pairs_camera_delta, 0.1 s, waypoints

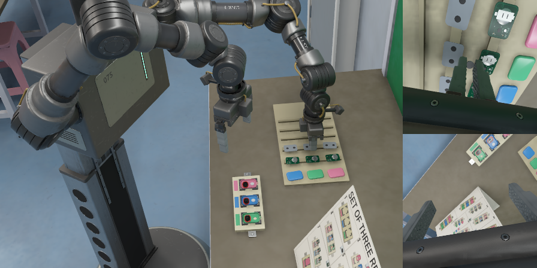R 87 -4 1358, 11 73 68, 52 -62 59, 110. L 375 37 1812, 11 73 68, -1 68 -73, 11. Camera 1349, -11 -73 -68

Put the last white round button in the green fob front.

R: position x=+0 y=+0 z=+0 | L: position x=-79 y=+72 z=-64 rotation rx=+0.1 ry=-0.1 rz=-0.1 grip=-2
